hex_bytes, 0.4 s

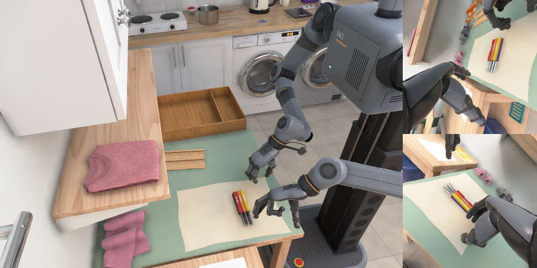R 187 816 712, 0 100 0, -92 0 -39, 38, tips 17 19 123, 26 74 124, 6 74 124, -13 40 67. L 194 756 492, -18 90 -40, 93 3 -35, 96, tips 17 13 122, 29 -106 123, 6 -107 125, -13 -40 67. Base. Camera 1699, -3 64 77, 100 5 0

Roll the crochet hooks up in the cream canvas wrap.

8038017FB8008008009BC800800800800800800800800800800800800AA683A8326DAC9848B000800800800800800800800800800800800800800800800
